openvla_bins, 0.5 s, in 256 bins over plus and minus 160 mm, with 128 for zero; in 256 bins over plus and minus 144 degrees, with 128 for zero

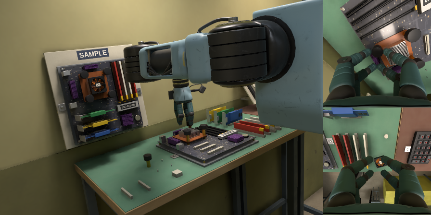R 428 -54 1040, 11 97 22, 82 -22 54, 16, tips 19 -16 131, 19 16 131, -19 16 131, -19 -17 131. L 86 52 987, 11 97 22, 13 21 -97, 23, tips 19 20 130, 19 -20 131, -19 -8 126, -19 7 126. Base. Camera 350, -11 -97 -22

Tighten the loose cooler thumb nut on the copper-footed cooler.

128 128 128 128 128 128 37 128 128 128 128 128 128 128 128 128 128 128 128 138 128 118 123 79 117 65 127 129 129 128 127 128 128 120 131 128 136 131 128 128 128
